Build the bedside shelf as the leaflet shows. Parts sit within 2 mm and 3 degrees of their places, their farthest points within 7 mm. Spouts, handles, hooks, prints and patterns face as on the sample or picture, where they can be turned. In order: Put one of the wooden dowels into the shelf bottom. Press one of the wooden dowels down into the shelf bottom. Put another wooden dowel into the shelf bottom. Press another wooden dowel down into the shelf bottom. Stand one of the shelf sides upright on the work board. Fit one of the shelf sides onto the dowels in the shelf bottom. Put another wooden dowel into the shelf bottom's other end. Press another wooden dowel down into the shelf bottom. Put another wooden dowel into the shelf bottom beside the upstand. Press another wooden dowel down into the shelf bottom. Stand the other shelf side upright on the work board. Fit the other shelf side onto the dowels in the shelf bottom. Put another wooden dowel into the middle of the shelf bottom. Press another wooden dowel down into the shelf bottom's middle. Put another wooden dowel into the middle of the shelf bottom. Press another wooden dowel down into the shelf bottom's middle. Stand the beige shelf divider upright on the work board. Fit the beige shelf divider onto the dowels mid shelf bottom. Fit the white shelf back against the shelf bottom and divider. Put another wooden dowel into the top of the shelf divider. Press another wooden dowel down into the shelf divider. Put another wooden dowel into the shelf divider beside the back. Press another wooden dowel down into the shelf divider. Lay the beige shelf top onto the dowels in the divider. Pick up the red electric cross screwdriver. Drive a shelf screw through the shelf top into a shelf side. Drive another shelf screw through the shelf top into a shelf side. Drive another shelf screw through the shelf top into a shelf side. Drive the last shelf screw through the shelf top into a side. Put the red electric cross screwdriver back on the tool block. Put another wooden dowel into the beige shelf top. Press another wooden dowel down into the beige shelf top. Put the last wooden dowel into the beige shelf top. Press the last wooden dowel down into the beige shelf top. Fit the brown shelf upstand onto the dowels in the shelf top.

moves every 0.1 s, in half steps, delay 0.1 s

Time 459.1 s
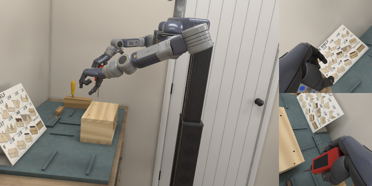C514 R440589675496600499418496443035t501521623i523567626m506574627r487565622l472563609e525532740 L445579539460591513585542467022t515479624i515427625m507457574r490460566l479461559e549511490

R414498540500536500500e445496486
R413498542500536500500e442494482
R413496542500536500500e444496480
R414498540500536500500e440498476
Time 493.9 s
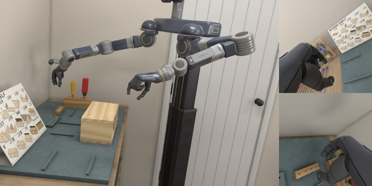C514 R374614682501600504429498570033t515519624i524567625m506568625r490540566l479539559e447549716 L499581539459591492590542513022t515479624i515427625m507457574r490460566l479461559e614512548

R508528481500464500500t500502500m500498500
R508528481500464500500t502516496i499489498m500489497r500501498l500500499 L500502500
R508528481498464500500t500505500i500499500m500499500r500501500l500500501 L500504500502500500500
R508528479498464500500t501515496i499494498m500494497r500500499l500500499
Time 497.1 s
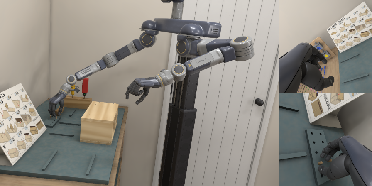C514 R382656654500600500434500425014t515532625i524562626m506562625r490540566l478539560e456569712 L498586538458591494590542514022t515479624i515427625m507457574r490460566l479461559e613518546

R504514504t500506500i500494500m500495500
Rt500505500i500495500m500495500
Rt500505500i500494500m500495500
R502498502t500504500i499494500m500495500
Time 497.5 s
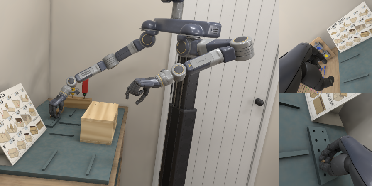C514 R382659654500600500434500425001t515539625i524555626m506556625r490540566l478539560e457571709 L498586538458591494590542514022t515479624i515427625m507457574r490460566l479461559e613518546

Rt500503499i499498499m500499499
Rt500504499r500500499l501500499
Rr500500498l501500498
hold
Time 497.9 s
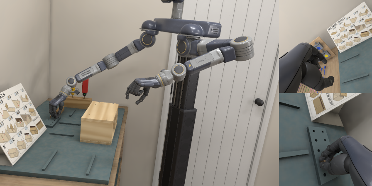C514 R382659655500600500434500425000t515541625i524554625m506555625r490540565l479539559e457571709 L498586538458591494590542514022t515479624i515427625m507457574r490460566l479461559e613518546

hold
R502496502
R502492500
R502484500e493486509
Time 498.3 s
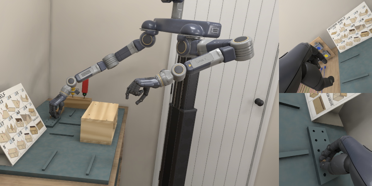C514 R382659655500600500434500425000t515541625i524555625m506556625r490540564l479539558e457571709 L498586538458591494590542514022t515479624i515427625m507457574r490460566l479461559e613518546

R502474500
R502462500
R508452497500498500500
R520440486500492500500
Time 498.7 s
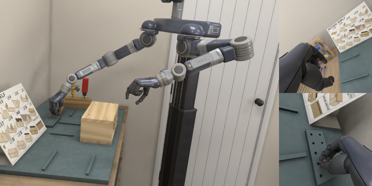C514 R382653654500600500434500425000t515541625i524555625m506556625r490540564l479539558e455568713 L498586538458591494590542514022t515479624i515427625m507457574r490460566l479461559e613518546

R533430473500486500500e488458537
R544422464500482500500e487452533
R550420459500480498500e487452527
R553420453500480498500e488456519
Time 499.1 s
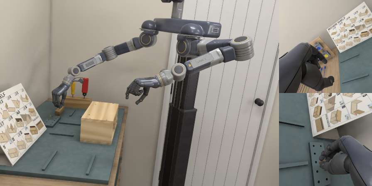C514 R389637648500600500442500418000t515541625i524555625m506556625r490540564l479539558e453559722 L498586539458591494590542514022t515479624i515427625m507457574r490460566l479461559e613518546

R557426451500478500500e489462511
R562442448498476500500e490468503
R566460442498472498500
R573478435500470498500
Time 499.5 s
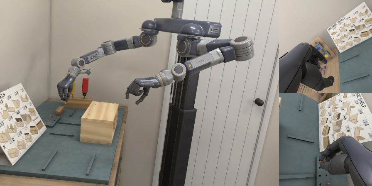C514 R402623637500600500457500410000t515541625i524555625m506556625r490540564l479539558e451550725 L498586538458591494590542514022t515479624i515427625m507457574r490460566l479461559e613518546

R575490431500468500500
R579498430500468500500e488504463
R579500430500468500500e486502456
R579500432498468500500e487504450
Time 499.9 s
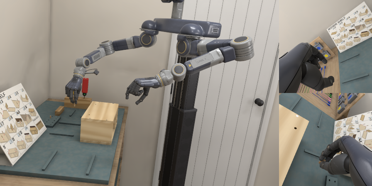C514 R419621621500600500480500402000t515541625i524555625m506556625r490540564l479539558e448550719 L498586538458591494590542514022t515479624i515427625m507457574r490460566l479461559e613518546

R579498432498468500500
R577498435500468500500
R570500441500472500500
R551500455500480500500e495504453
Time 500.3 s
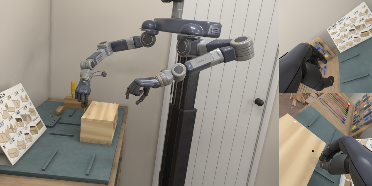C514 R435621606500600500504500400000t515541625i524555625m506556625r490540564l479539558e446551708 L498586538458591494590542514022t515479624i515427625m507457574r490460566l479461559e613518546

R531498473498488500500e497500472
R515498491498494500500
hold
R502498504
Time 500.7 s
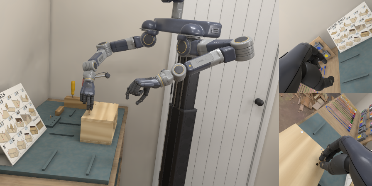C514 R441621601500600500512500401000t515541625i524555625m506556625r490540564l479539558e445551701 L498586538458591494590542514022t515479624i515427625m507457574r490460566l479461559e613518546

hold
hold
hold
R500500502
R498500504
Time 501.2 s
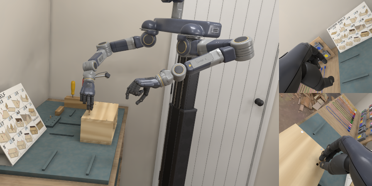C514 R441621601500600500512500401000t515541625i524555625m506556625r490540564l479539558e445551701 L498586538458591494590542514022t515479624i515427625m507457574r490460566l479461559e613518546

R500500504
hold
hold
R502502504502500498500
